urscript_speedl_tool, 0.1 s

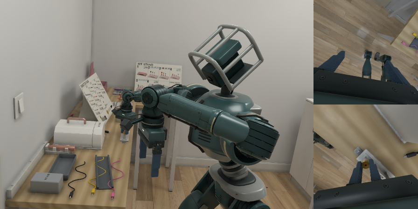R -125 658 1676, -1 100 0, -86 -1 50, 20. L 12 434 864, 0 100 0, -32 0 95, 110. Base. Camera 712, 2 28 96, 100 -9 0

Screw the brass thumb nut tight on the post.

speedl(in_tool([0.008, -0.004, 0.000, -0.01, 0.00, 0.36]), a=5) # right
rq_move(232) # right
speedl(in_tool([0.000, 0.000, 0.000, 0.00, 0.00, 0.00]), a=5) # left
rq_move(0) # left
set_base([0.000, 0.000, 0.00])
